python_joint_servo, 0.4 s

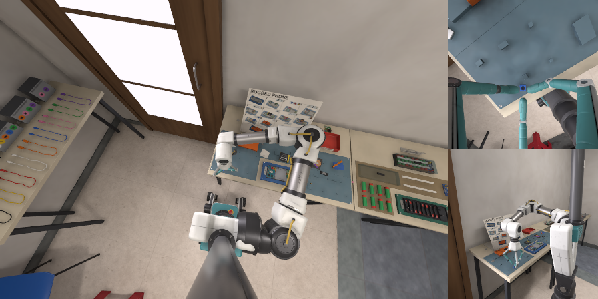R joints 107 18 -106 117 -87 74 76, 346 44 10, 0 0 -100, -93 -36 0, 19, tips 0 -16 167, 14 8 168, -14 8 167. Torso joints 273. Base. Camera 123 5 948, 35 6 -93, 15 -99 0
arm.servo_j([1.865, 0.308, -1.857, 2.046, -1.513, 1.286, 1.335])
arm.gripper.move(0.019)
arm.move_thumb(0.000, -0.016, 0.167)
arm.move_index(0.014, 0.008, 0.168)
arm.move_middle(-0.014, 0.008, 0.167)
torso.move(0.273)
base.move(0.000, 0.000, 0.000)

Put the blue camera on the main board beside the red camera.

arm.servo_j([1.858, 0.305, -1.862, 2.042, -1.517, 1.285, 1.329])
